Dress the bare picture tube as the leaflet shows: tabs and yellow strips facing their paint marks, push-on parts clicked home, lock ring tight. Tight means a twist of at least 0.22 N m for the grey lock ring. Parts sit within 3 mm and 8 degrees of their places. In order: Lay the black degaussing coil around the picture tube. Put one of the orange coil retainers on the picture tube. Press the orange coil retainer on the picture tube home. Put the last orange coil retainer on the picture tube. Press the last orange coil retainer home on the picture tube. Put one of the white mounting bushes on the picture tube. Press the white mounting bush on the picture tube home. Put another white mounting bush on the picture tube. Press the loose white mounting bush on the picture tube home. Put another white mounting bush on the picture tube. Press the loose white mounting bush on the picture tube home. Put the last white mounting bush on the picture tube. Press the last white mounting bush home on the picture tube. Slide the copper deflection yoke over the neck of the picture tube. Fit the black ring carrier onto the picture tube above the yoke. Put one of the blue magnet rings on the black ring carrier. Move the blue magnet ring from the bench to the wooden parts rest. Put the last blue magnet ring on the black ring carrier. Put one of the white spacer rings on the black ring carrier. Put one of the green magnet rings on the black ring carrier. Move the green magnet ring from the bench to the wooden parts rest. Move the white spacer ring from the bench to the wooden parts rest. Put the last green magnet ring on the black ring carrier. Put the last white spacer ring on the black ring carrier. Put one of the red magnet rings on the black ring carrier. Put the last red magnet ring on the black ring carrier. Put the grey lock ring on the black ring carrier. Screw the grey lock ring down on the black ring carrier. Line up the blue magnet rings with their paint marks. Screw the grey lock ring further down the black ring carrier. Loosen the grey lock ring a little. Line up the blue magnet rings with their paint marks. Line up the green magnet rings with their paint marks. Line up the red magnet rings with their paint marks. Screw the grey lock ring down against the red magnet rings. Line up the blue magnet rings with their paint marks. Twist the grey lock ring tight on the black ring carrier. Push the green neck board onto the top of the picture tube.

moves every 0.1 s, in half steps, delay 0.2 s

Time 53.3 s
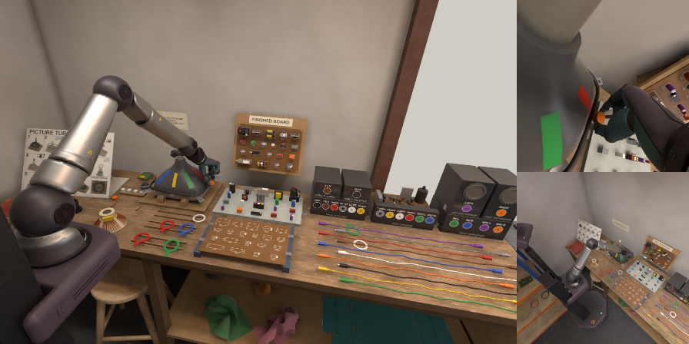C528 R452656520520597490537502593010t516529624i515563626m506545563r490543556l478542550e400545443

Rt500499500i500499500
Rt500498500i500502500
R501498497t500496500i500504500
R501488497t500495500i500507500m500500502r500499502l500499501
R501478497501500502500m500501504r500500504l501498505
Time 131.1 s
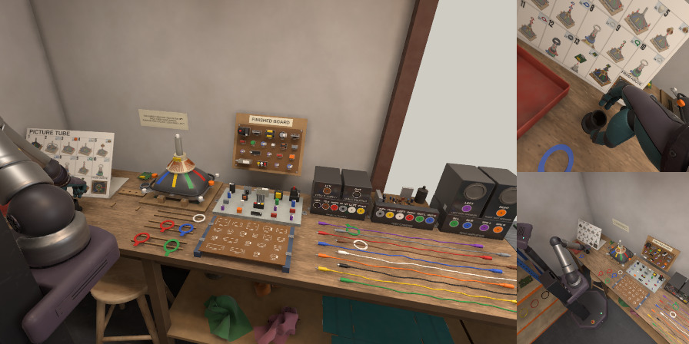C528 R312665487486599501503500600052t515513624i523580625m506581625r490541565l479539559e322544407

Rt500504500i500495500m500495500
R499502498t500504500i500495500m500495500
Rt500504500i500495500m500495500
Rt500504500i500495500m500495500
Rt500504500i500495500m500495500
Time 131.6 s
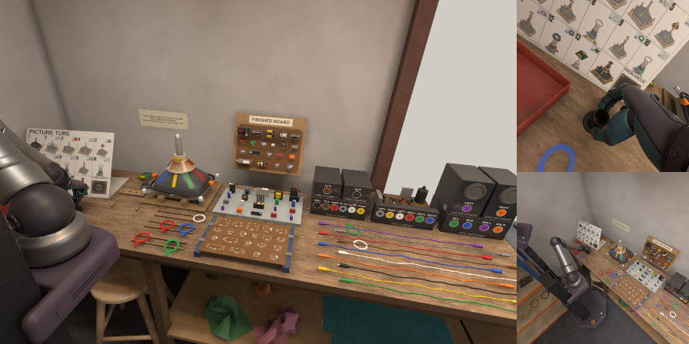C528 R312667487486599500503500600036t515520625i523572625m506572625r490541565l479539559e321545408

Rt500500499i500499500m500495500
R503496497t501509498i500496499m500497499
R503484497t502524493i499490497m500492496r500500498l500500498
R506468498t503536488i498484495m500486494r500500497
R519444504t503536486i498483494m500484493l501500497
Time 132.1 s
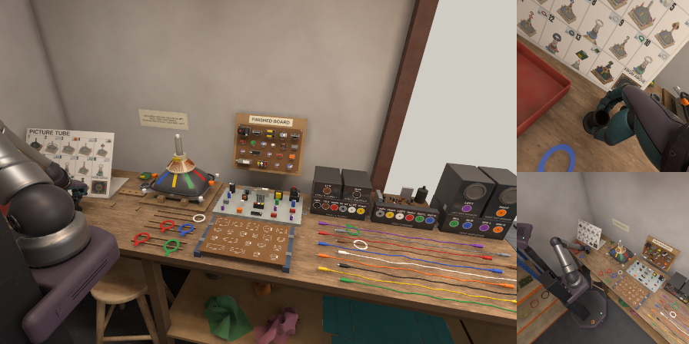C528 R312667487486599500503500600031t515522624i524568625m506568625r490541565l479539559e321545408

R537424512500502500500i497481494m499483493r500500497
R559404520m499483493r500500497l501501498
R575390529500504500500t504535487l500500498
R590380534500504500500r500500497l500500498
R600376536500506500500
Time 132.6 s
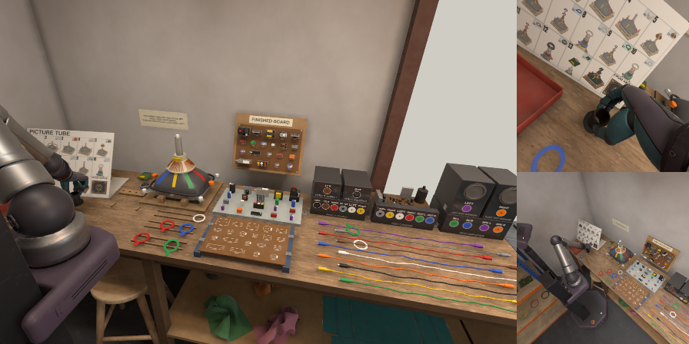C528 R318655489486599500504500600028t515525624i524568625m505568625r490540561l479540555e335532409

R608372540500506500500r500501497l500501498e671420505
R610372541500506500500e672432496
R615374541500506500500e664446486
R617376543502506499500t503535487r499501499l500501498e645460476
R620378544500506500500e623472470
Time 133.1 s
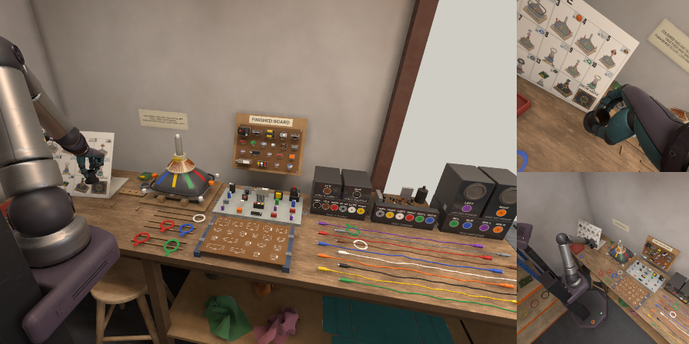C528 R337631497486599501508500600028t515525624i523568625m505568625r490541557l479540553e367516409

R622382545500506500500e604480469
R625386546500506500500r500501499
R629392546
R635398549500506500500
R637406550
